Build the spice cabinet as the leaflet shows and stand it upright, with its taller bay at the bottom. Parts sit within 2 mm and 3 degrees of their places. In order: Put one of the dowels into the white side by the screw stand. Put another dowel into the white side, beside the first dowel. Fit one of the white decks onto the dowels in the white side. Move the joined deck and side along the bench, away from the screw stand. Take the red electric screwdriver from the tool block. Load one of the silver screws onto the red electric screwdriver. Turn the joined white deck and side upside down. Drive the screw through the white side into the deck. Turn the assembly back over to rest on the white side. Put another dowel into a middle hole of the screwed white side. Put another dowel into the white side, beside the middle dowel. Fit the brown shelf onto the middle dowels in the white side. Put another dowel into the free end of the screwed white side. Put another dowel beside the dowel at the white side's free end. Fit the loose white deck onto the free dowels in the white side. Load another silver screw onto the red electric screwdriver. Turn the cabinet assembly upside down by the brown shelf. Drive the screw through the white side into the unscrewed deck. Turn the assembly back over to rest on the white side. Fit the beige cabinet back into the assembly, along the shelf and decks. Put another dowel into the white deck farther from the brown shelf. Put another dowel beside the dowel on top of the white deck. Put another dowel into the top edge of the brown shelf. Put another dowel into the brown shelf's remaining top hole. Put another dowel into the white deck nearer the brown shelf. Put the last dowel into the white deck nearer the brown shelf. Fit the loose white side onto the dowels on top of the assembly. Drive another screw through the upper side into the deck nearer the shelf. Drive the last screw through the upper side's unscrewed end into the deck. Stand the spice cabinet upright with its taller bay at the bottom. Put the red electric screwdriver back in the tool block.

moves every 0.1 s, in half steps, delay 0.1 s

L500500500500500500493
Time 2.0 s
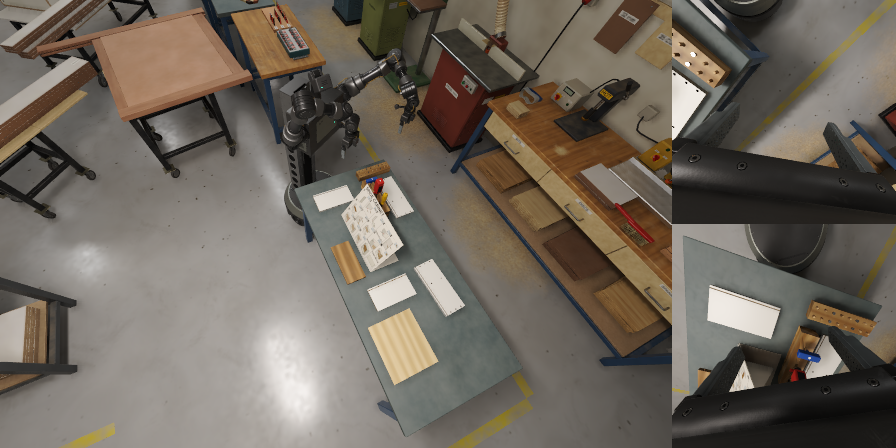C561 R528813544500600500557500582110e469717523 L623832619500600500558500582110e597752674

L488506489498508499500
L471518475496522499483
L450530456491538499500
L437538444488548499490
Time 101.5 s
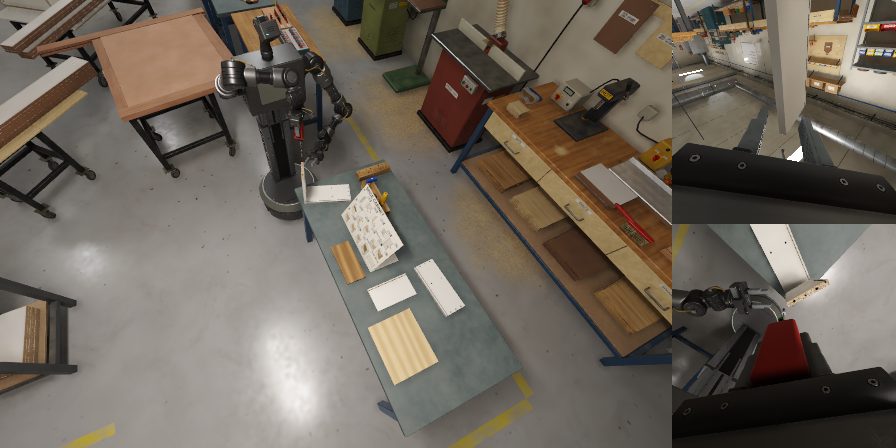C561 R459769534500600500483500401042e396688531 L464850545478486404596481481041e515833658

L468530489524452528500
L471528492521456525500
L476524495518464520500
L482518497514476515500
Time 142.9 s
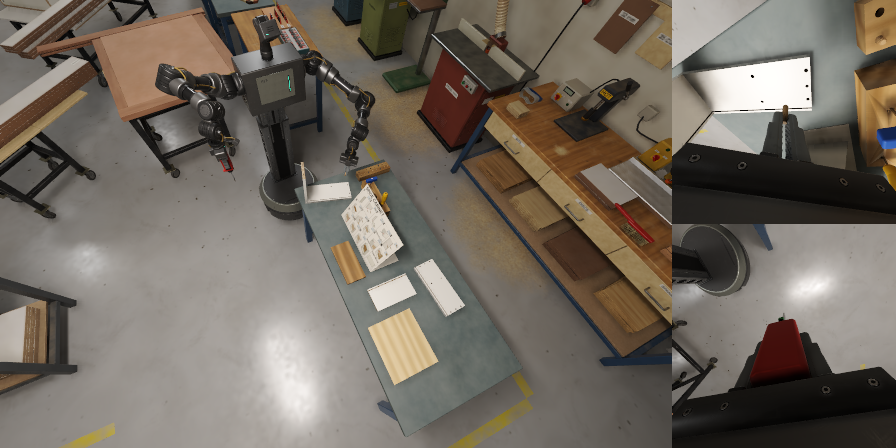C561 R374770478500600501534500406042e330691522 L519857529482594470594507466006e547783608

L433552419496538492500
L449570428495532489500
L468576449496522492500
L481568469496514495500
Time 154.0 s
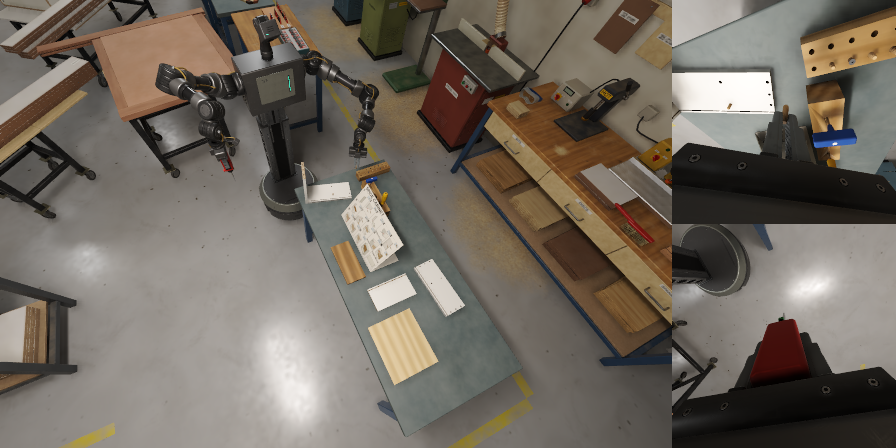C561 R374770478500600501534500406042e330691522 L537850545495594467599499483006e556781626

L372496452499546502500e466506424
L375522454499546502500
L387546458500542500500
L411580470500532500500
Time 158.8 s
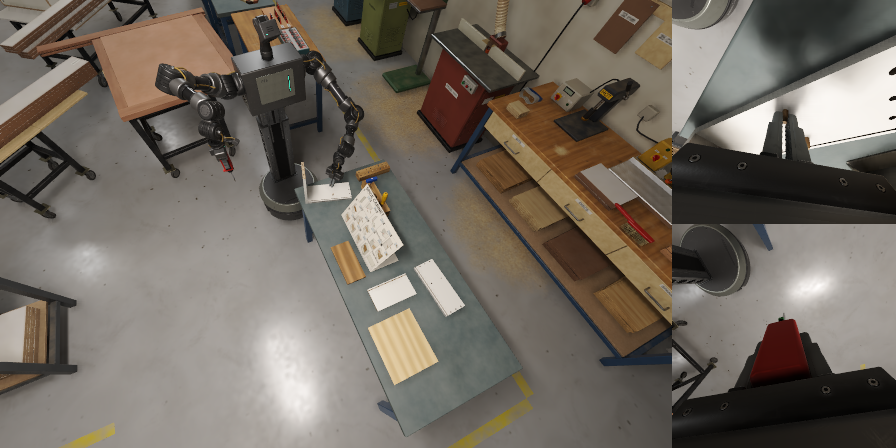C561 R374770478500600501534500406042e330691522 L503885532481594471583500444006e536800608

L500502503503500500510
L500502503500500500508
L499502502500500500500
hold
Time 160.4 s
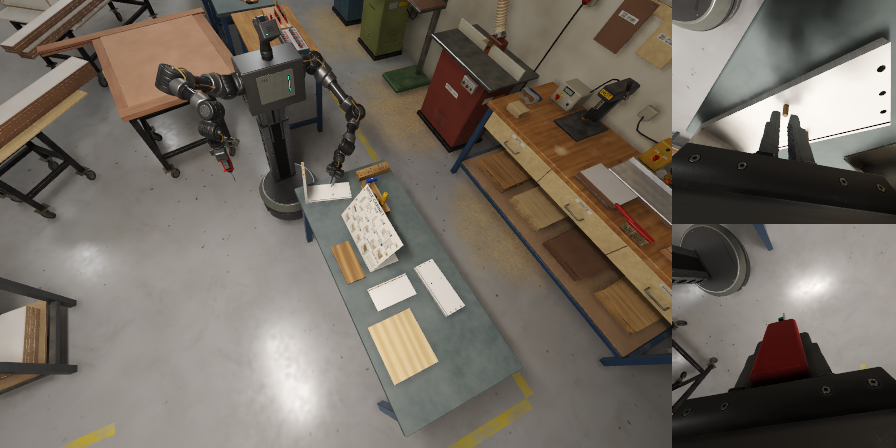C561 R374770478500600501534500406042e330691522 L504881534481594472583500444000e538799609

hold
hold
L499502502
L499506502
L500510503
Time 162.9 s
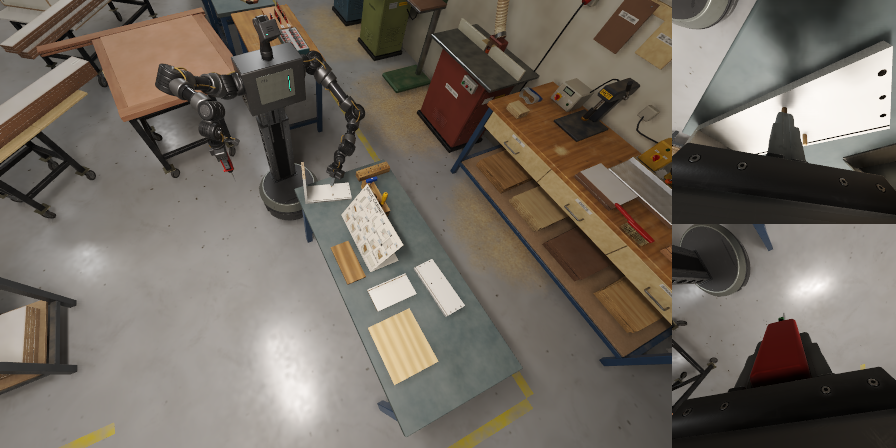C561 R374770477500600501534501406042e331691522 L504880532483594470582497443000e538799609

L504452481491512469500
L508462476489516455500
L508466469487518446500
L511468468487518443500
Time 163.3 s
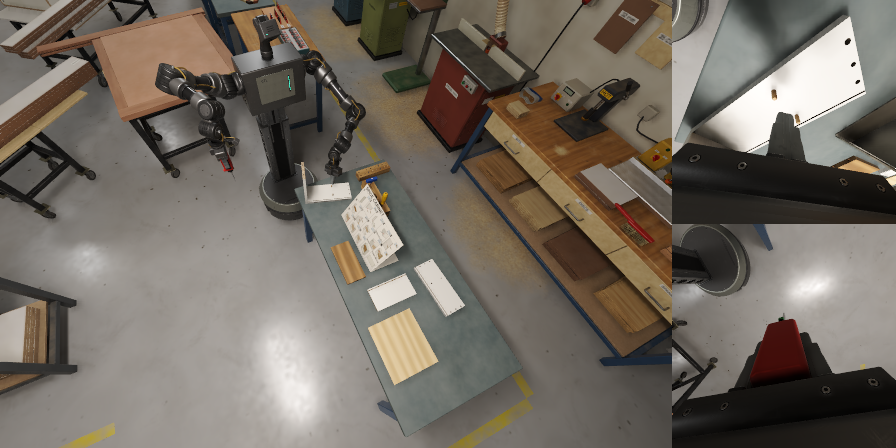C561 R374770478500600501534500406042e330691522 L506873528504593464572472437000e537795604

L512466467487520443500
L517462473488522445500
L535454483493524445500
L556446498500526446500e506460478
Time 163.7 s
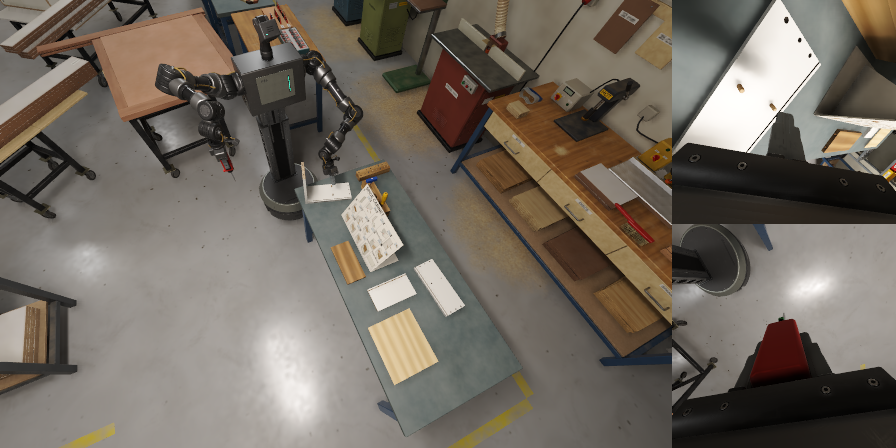C561 R374770478500600501534501406042e330691522 L509865523532583454546444431000e533791597

L587440516510526453500e530448497
L604440534517528463500e552438520
R502498501 L612446550524526478500
L610452560526524492500
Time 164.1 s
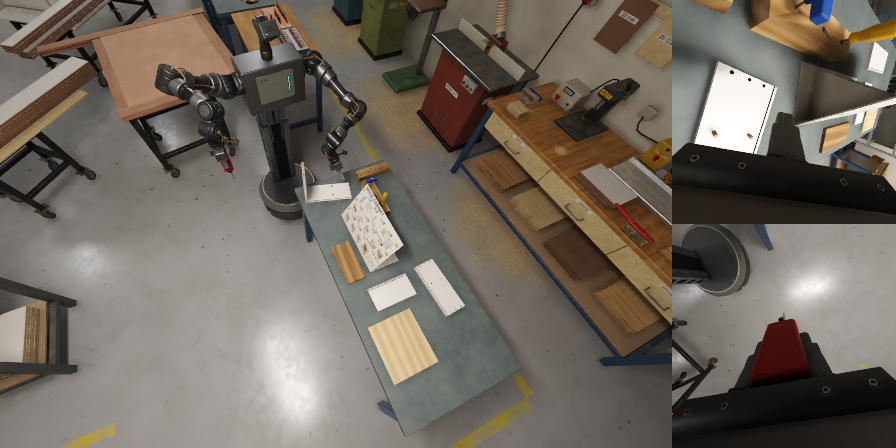C561 R374770477500600501534501406042e330691522 L528854528545577454516443420000e542780600

L608456566526522502500
L603460570526522509500
L600460573526522512500
L600460577528524513500
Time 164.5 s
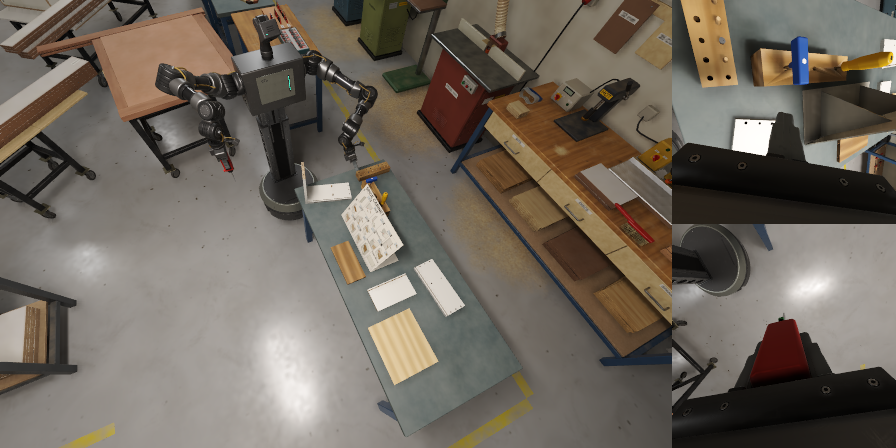C561 R374770478500600501534500406042e330691522 L549845542535586463504459409000e557768617

L594460581527524514500e543444588
L592460584525524516500e533448581
L589460589524526515500e527452579
L583458590522528514500
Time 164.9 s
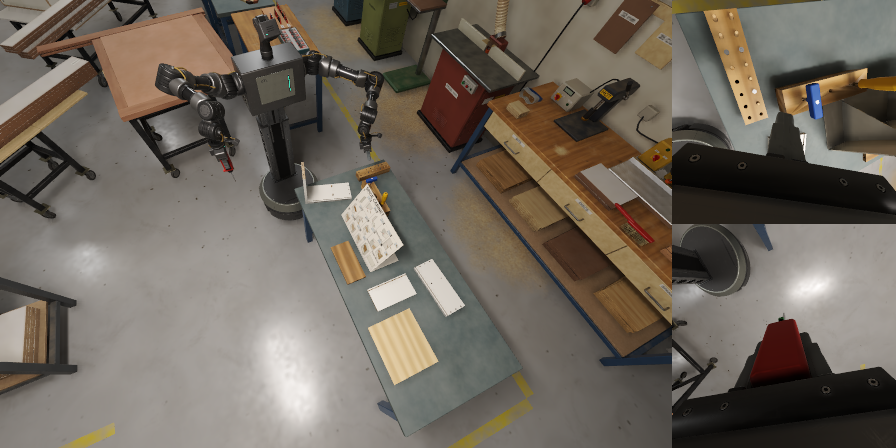C561 R374770478500600501534500406042e330691522 L567838558521594474492475404000e564758634

L575460591522528511500
L563462583517526510500
L548472567513520507500
L531480545508514503500e504476525
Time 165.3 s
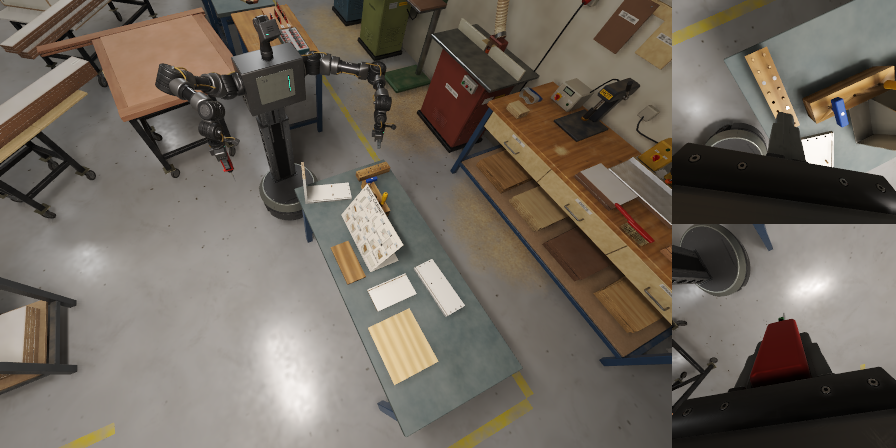C561 R374770478500600501534500406042e330691522 L581830575510598483475485404000e566752645

L515490523504508501500
hold
hold
hold
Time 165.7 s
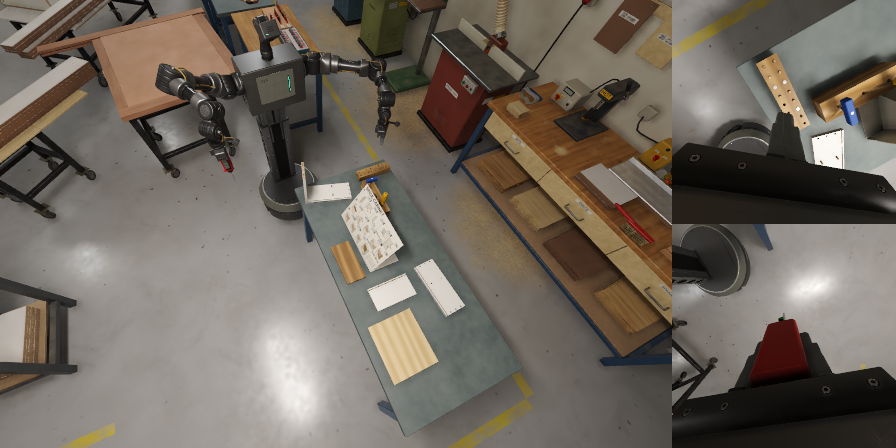C561 R374770478500600501534500406042e330691522 L582829577509598484473487405000e566750647

hold
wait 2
L502502501
hold
hold
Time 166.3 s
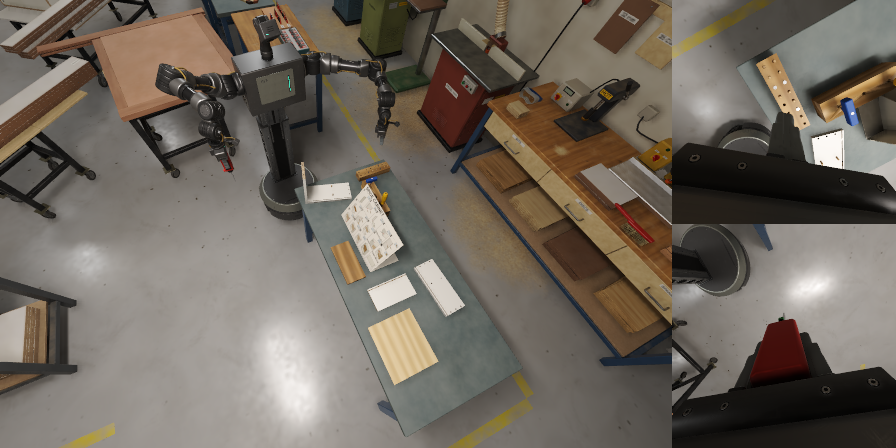C561 R374770478500600501534500406042e330691522 L582829577509598484473487405000e566750647

hold
hold
B500500495
B500500487
B500500477
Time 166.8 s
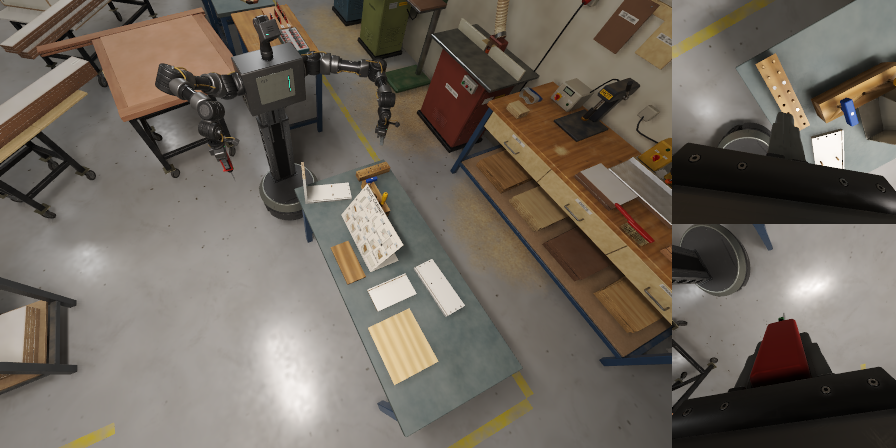C561 R372770478500600501533500406042e329691523 L582829575509598483471487405000e566750645

L497498498 B500500468
R494500501 B500500460
R494498501 L497498498 B500500452
B500500446
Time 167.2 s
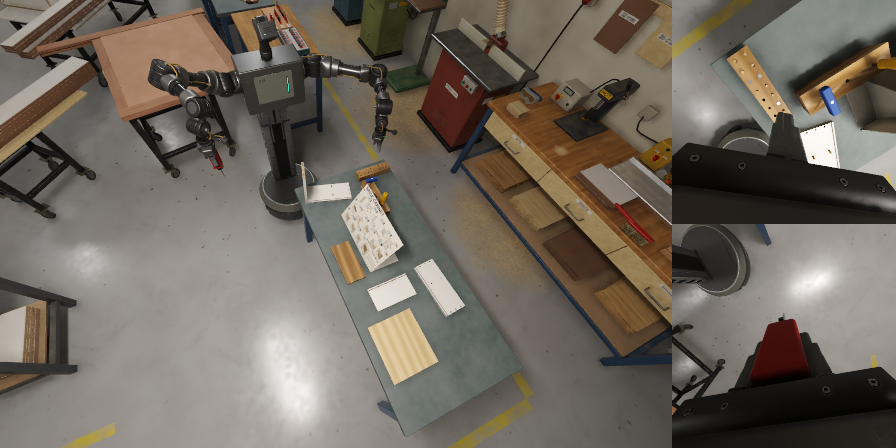C561 R351770484500600501521501402042e316691532 L572829553507598483459487410000e566750627

B500500439
R499498502 L498500499 B500500433
B500500427
B500500422
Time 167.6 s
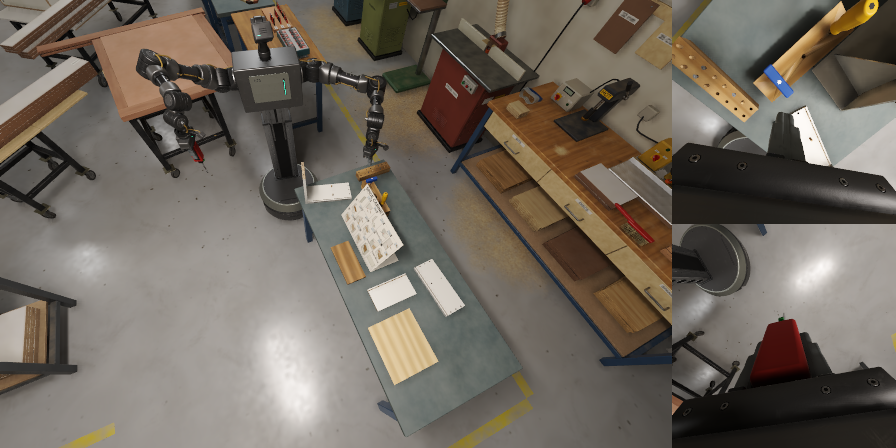C561 R326770495500600501504500400042e298691551 L555830526504598482445487418000e561750597

R497498503 B500500419
B500500416
L500498502 B500500415
R500496502 B500500413
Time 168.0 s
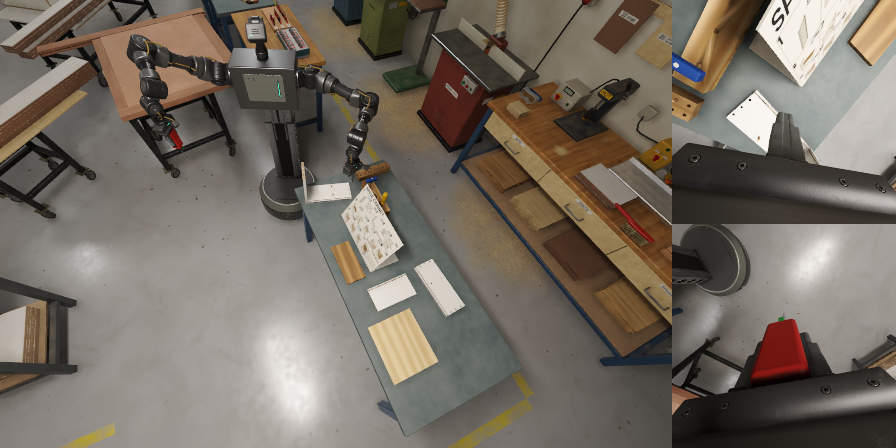C561 R294770519501600500480501402042e280691579 L523829494499598481427487433000e546750561

B500500413
B500500413
B500500414
B500500417
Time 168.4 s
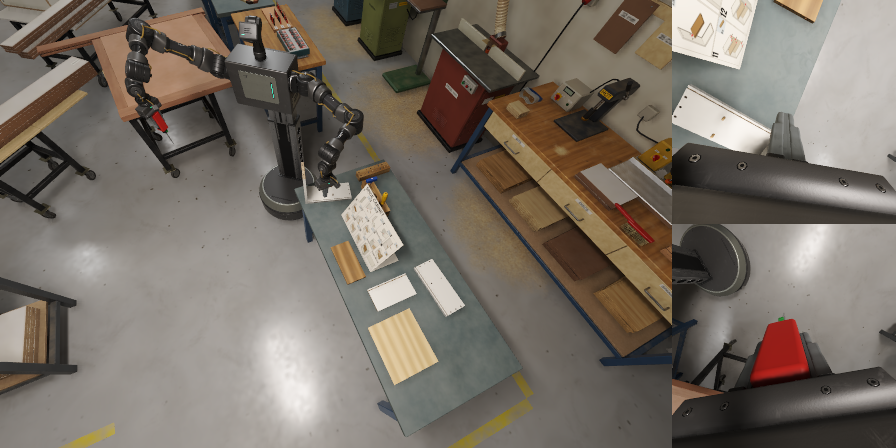C561 R267770550501600500457501410042e269691613 L484829469495598482413487453000e523750529

B500500422
B500500425
B500500430
B500500435
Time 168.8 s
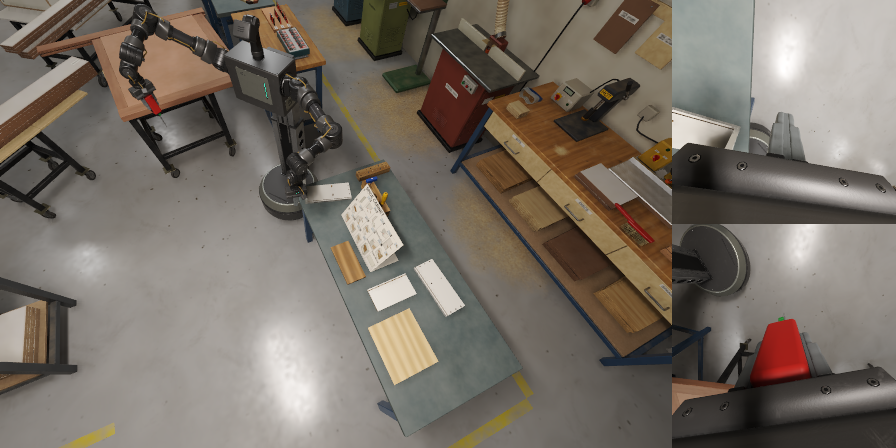C561 R252770582501600500438500421042e267691643 L445829456491598484405487473000e496750506

R502498499 L503500501 B500500442
B500500449
R504496498 B500500457
L504500500 B500500465
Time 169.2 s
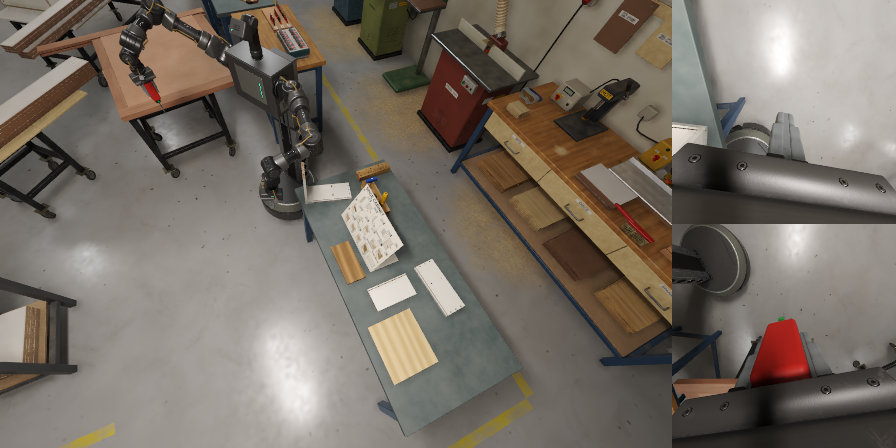C561 R244770608501600500426500433042e269691664 L415829453489598485401487489000e475750494

B500500473
R503496498 B500500481
L503500501 B500500491
R502498496 L504500499 B502500498
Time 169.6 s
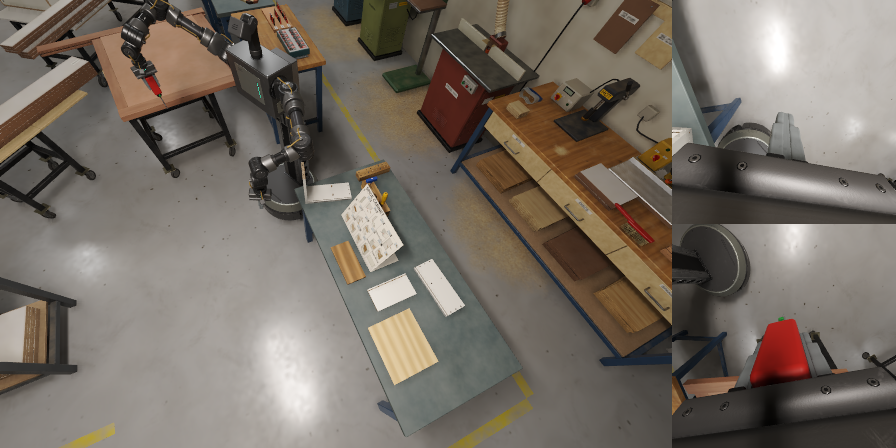C561 R243770616501600500423500436042e271691672 L407829453488598486401487494000e467750491

B507500506
B514500511
B521500517
B527500522
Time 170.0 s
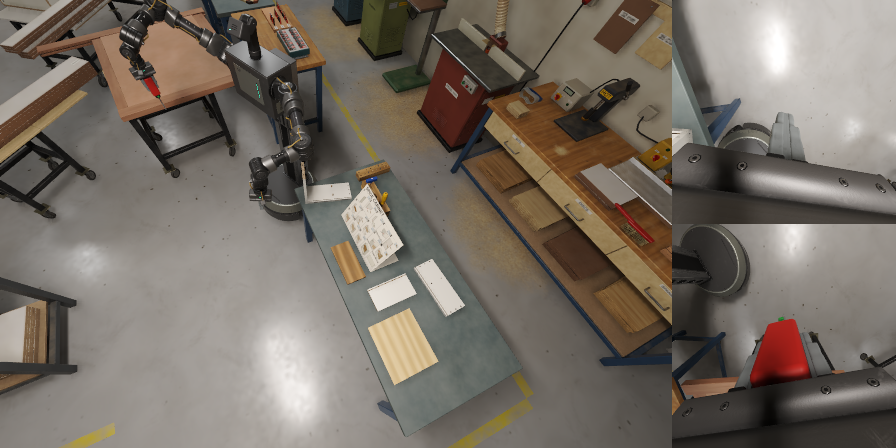C561 R241769608500600500425500434042e267691664 L409829449488598485401487491000e468750489

L498504497 B534501528
R500498496 B541501533
L503502498 B547502536
B552502540
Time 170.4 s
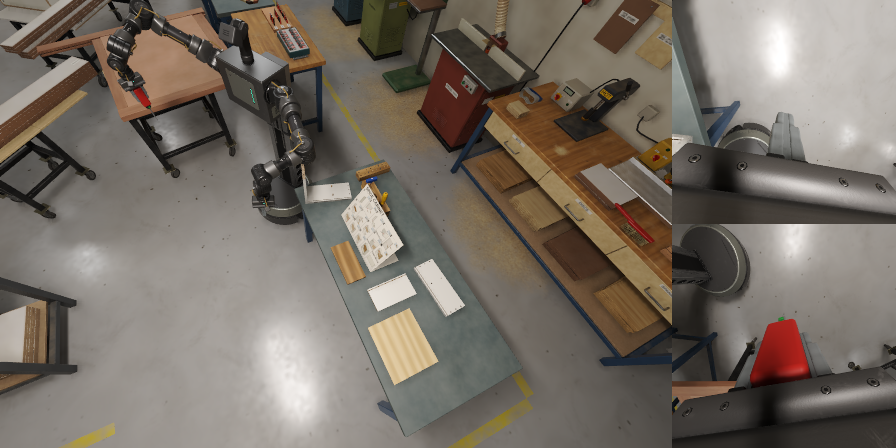C561 R234770581501600500431500428042e255691639 L415829438489598484402487483000e471750482

B557502544
B562503547
B565503551
B569504554
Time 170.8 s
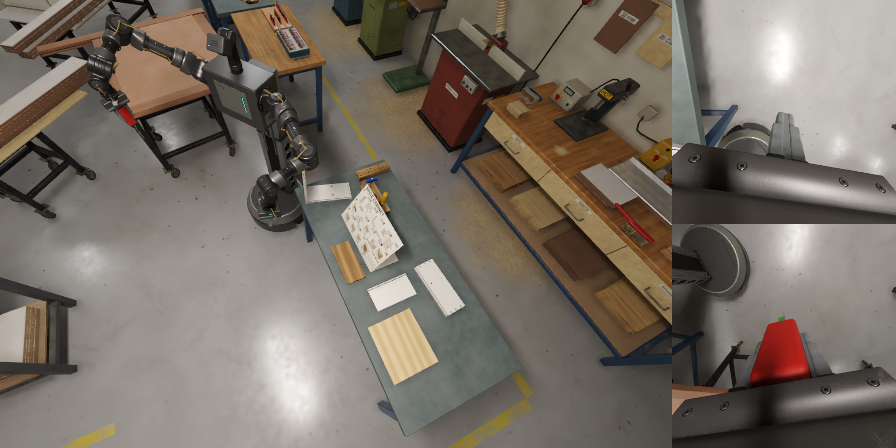C561 R228770538501600500442500419042e241691598 L427829421492598483406487469000e476750473

B571504554
B574504556
B576504557
L502500500 B577504558
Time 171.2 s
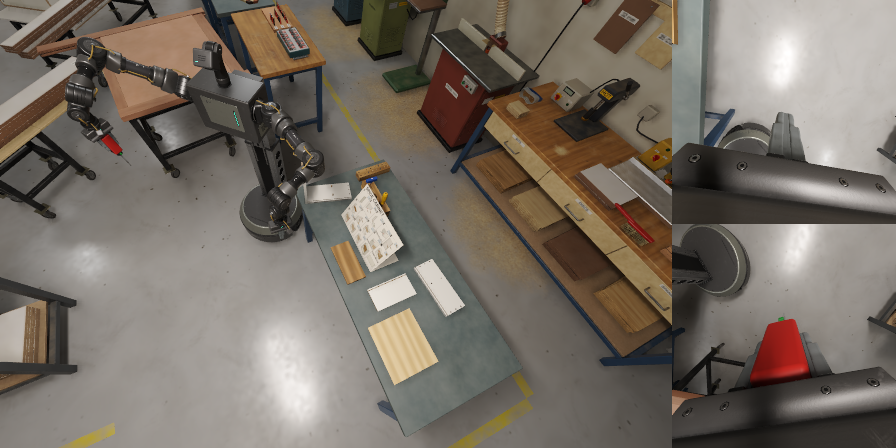C561 R229770480501600500457500410042e231691549 L446829401495598482413487453000e484750463

R502498498 B577504560
B576504558
B575504558
L504500504 B573504556
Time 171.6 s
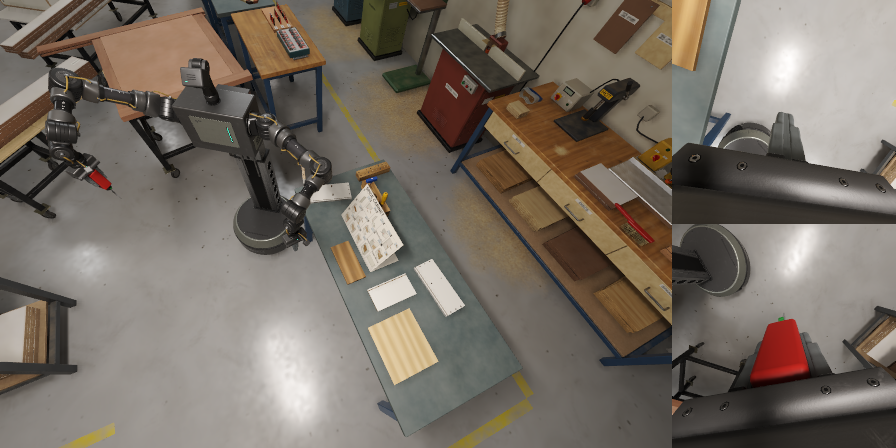C561 R238770433501600500471501404042e230691495 L464829388498598482421487440000e494750453

B570504554
B567504551
B562503547
B559503544
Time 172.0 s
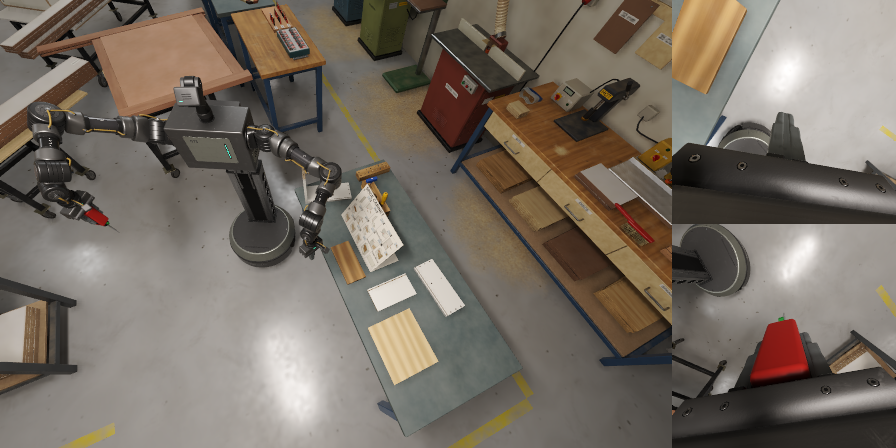C561 R256770383501600501487501401042e237691448 L487830376501598481432487428000e504750447

B555503542
B549502538
R501496506 L500498502 B543502532
L500498502 B537502527
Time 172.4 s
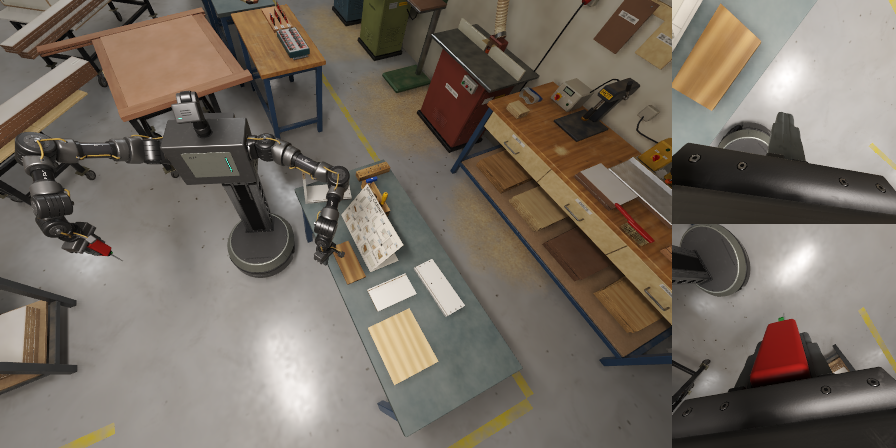C561 R273770353500600501498501400042e247691414 L502830371503598482440487421000e512750443

B530501523
L498496506 B524501516
R496496505 L496498501 B517501511
B510501508
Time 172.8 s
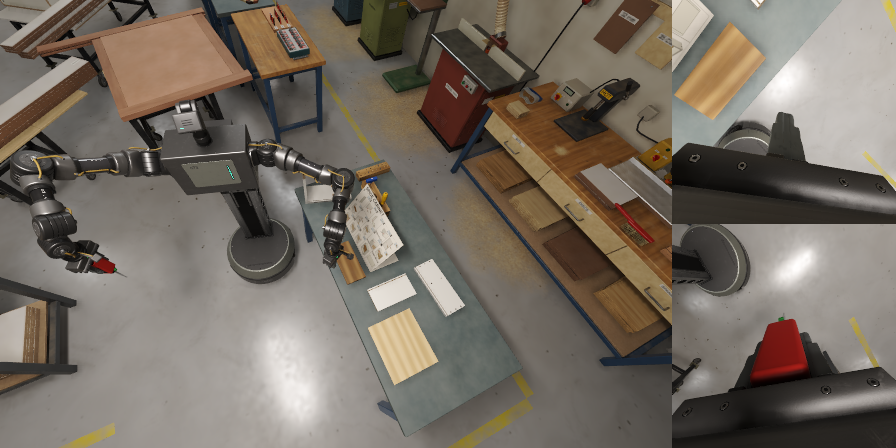C561 R280770341500600501503501400042e252691397 L509830369503598482444487418000e516750440

hold
hold
hold
hold
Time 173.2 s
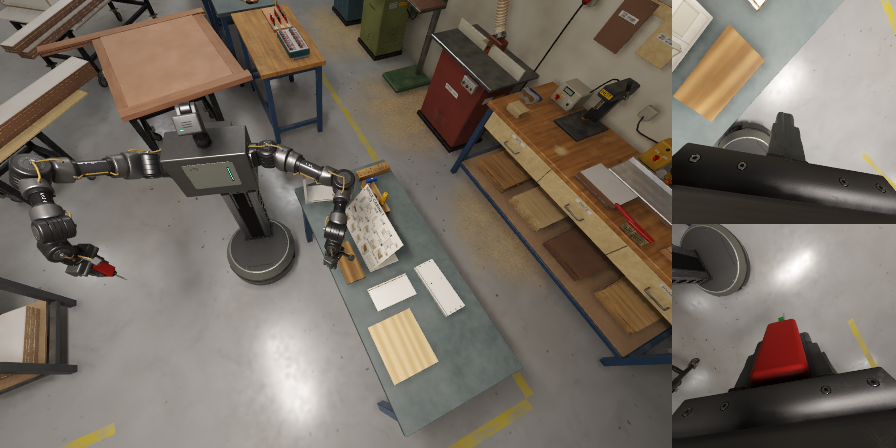C561 R280770341501600500503500400042e253691396 L509829369504598482444487418000e516750439

hold
hold
hold
hold
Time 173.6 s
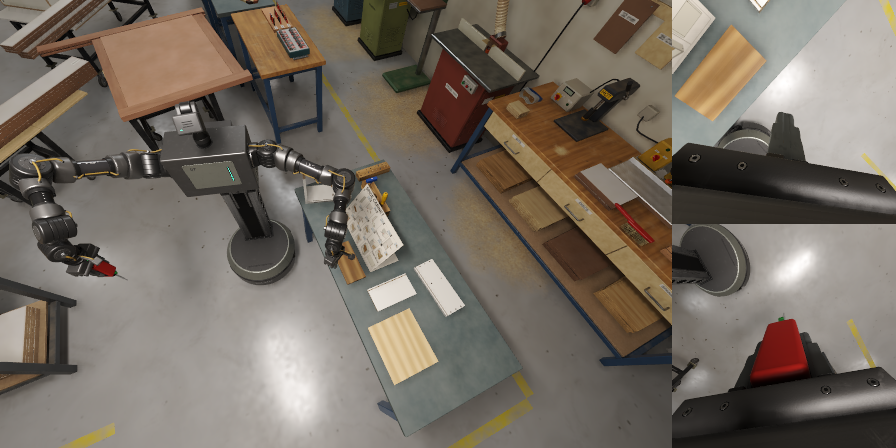C561 R280770340500600501503501400042e253691396 L509830369504598482444487418000e516750440

hold
hold
hold
L516524501499508497511 B500500500
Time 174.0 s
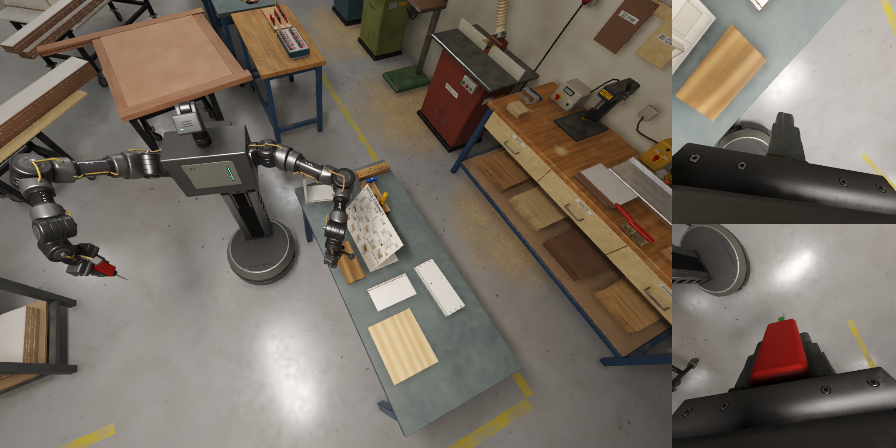C561 R280770340501600500503500400042e253691396 L509829369504598482444487418000e516750440

L535552503498516493529
L553580506497524491500
L561590507497530489540
L567598509496534486528
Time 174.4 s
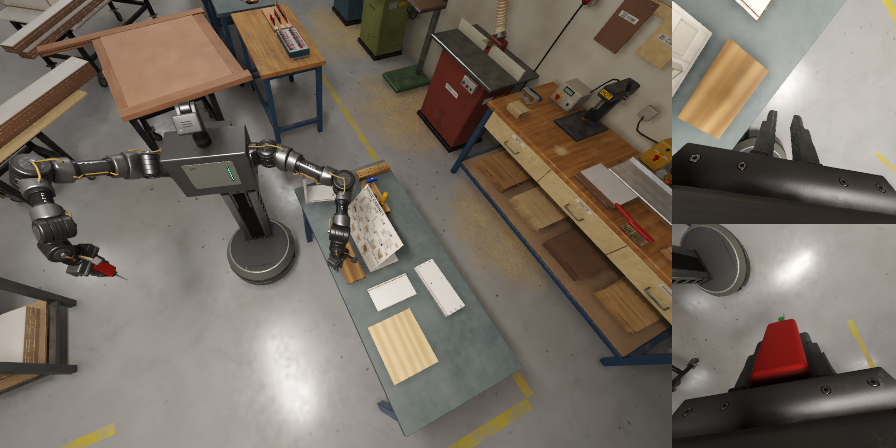C561 R280770340501600500503500400042e253691396 L519845370506598479430490429041e516756442

L567600507496534486531
L567602507496534486500
L566600504496534486520
L565598506494532486500
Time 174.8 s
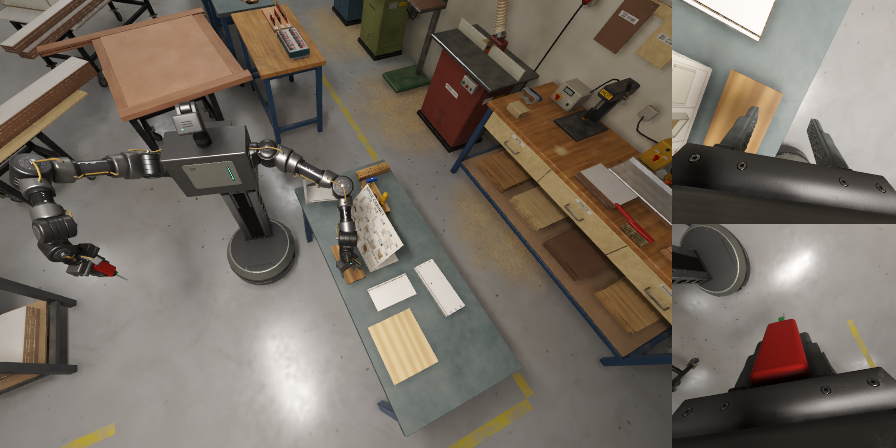C561 R280770340501600500503500400042e253691396 L531863371509597476416495445079e515765440

L559590506495530488508
L547576504497524491500
L531560502496516492500
L516546501497508495500
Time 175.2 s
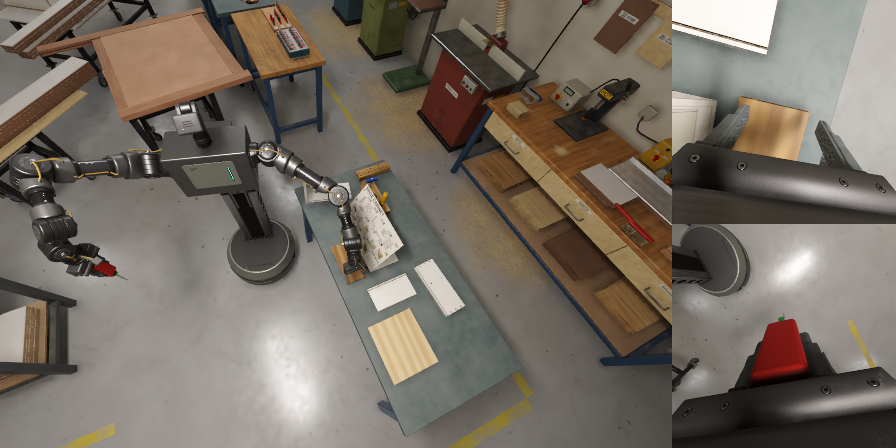C561 R281770340500600500503500400042e253691396 L540878372511595472408499460087e510775437

L506538502
L500524500
hold
hold
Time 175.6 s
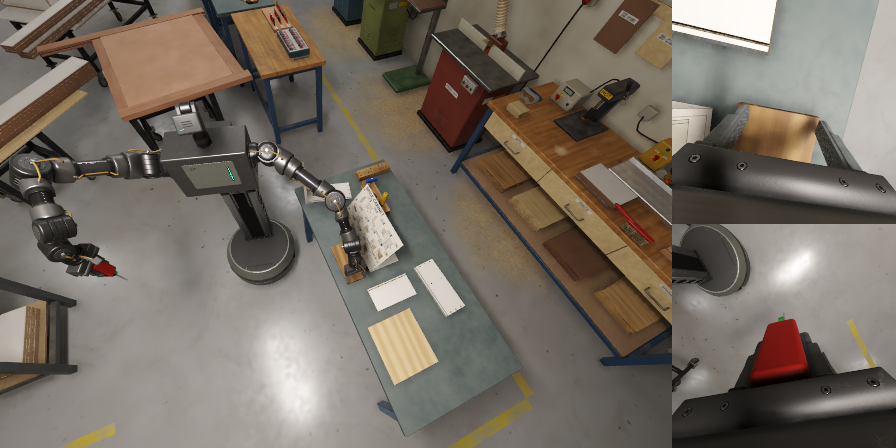C561 R280770340501600501503500400042e253691396 L541884372512595472408500461087e508779435

hold
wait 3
L498498499
hold
hold
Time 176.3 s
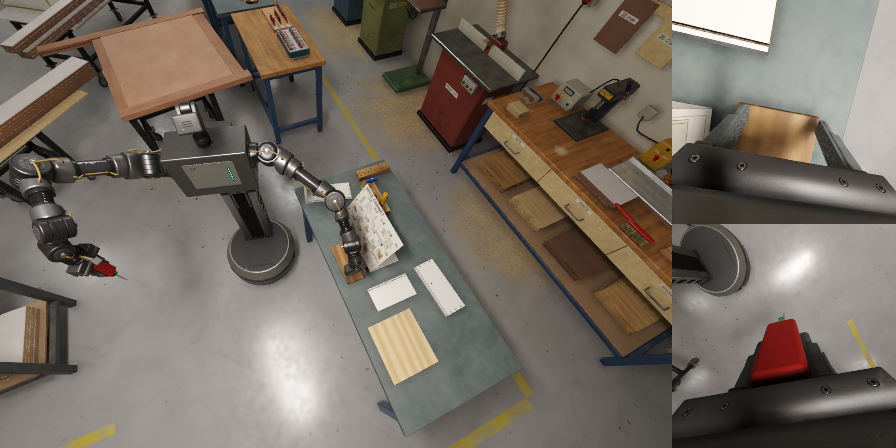C561 R280770340501600501503500400042e253691396 L541883372512595472408500461087e508779435

hold
L502506501
L506514502500498500500
L507522504500496500500
L505522504
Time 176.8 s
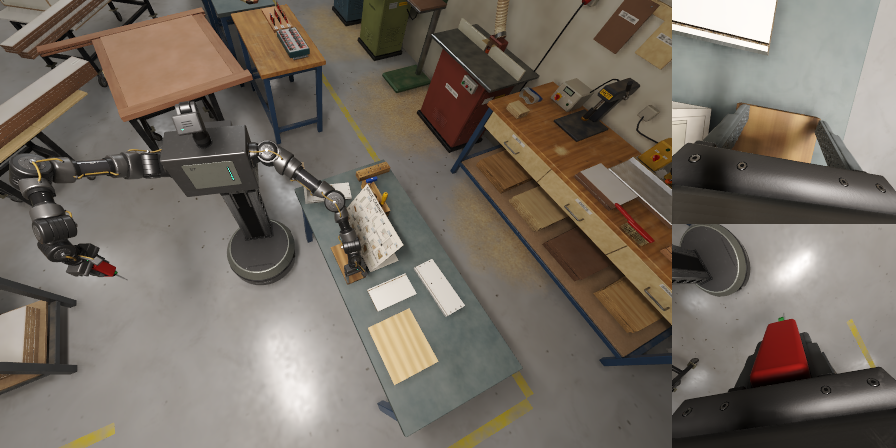C561 R280770340501600500503500400042e253691396 L541885372512595472408500461087e507781434

L505520504
L501518503
L501520503500500500500
L501518503
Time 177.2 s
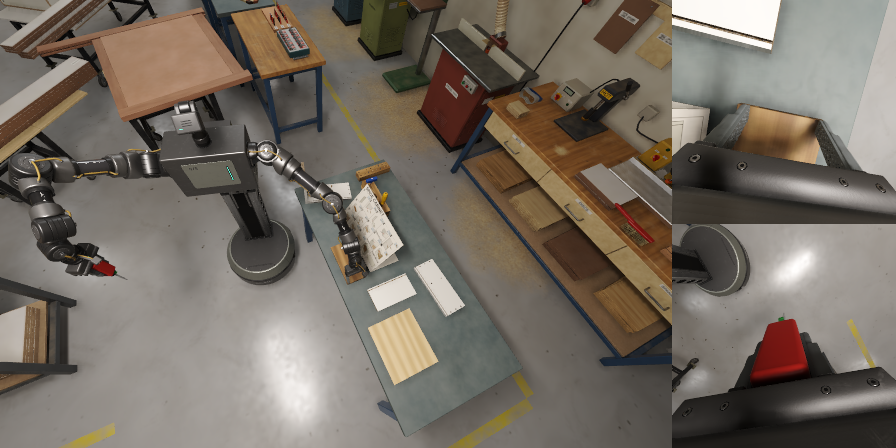C561 R279770341501600500503500400042e253691396 L542887372513595471408500460087e505783433

hold
L501520503
L501520509502496501500
L498518520502488501500
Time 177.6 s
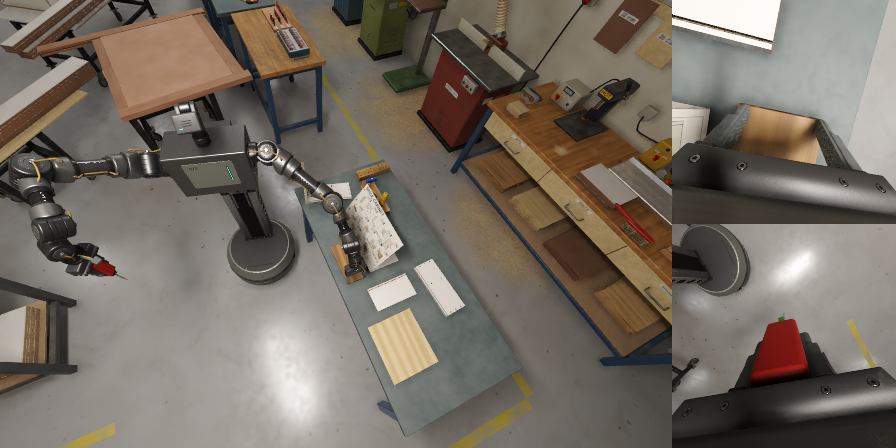C561 R280770340501600500503500400042e253691396 L542887372513595471409500460087e506783434

L495520536502482501500
L493520548504480501500
L491520554503478503500
L489520553503476503500
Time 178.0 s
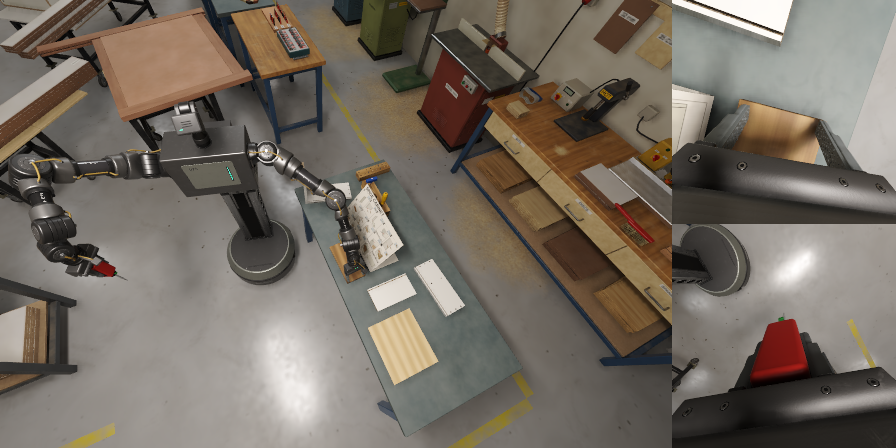C561 R280770340501600500503500400042e253691396 L541886377517594472414500449087e510781441

L490520551503476503500
L491520548503478503500
L491520548503480503500
L491520548503480503500
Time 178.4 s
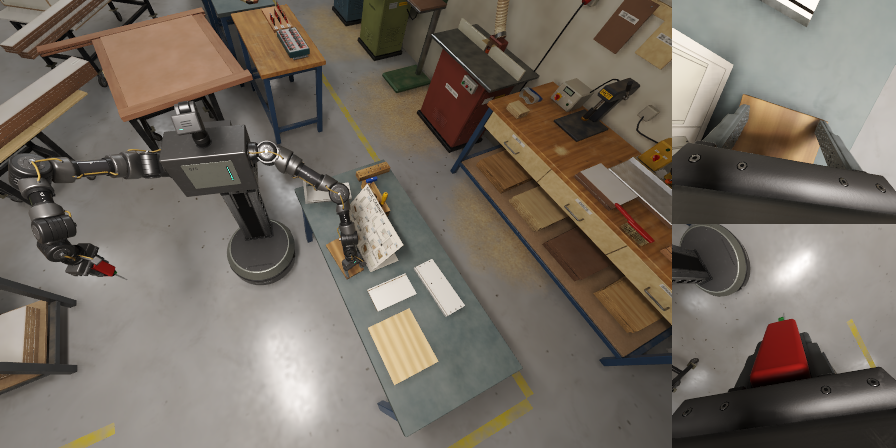C561 R280770340501600500503500400042e253691396 L539886385521594474422500437087e514779448

L492520546503480503500
L492520544503480503500
L492520544503482503500
L493518542503482503500
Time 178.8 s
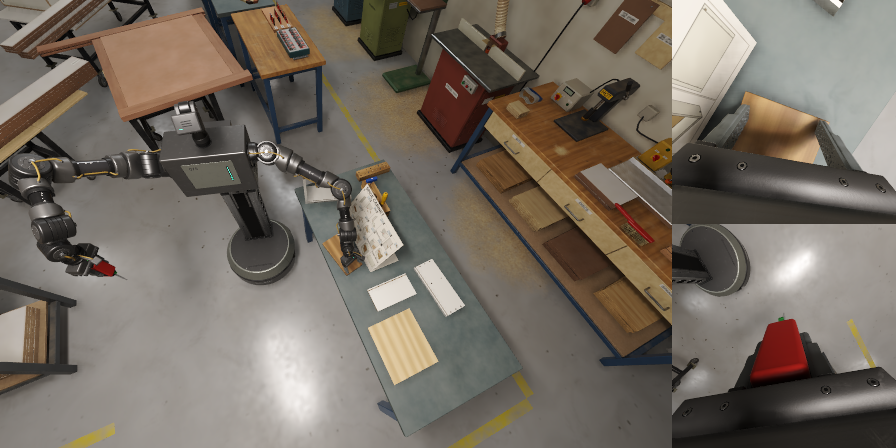C561 R280770340501600500503500400042e253691396 L538886391524594477431500427087e516778453

L493518536503486505500
L497518524
L500518515503496503500
L499518510
